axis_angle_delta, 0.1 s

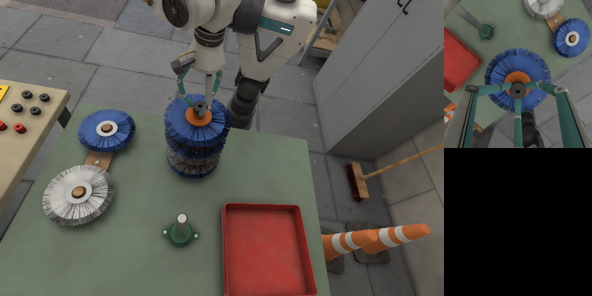R 369 -146 310, 0 0 -100, -88 -48 0, 33, tips 0 -23 199, 19 12 199, -20 11 199. Base. Camera 785 -73 782, -54 3 -84, -22 96 17

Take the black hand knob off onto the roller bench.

position: 0.0 0.0 0.3; rotation: 0.00 0.00 1.00 38.5; gripper: 1.8; thumb: 0.0 1.4 -0.4; index: -1.6 -1.2 -0.6; middle: 1.7 -0.9 -0.6
base: 0.0 0.0 0.0
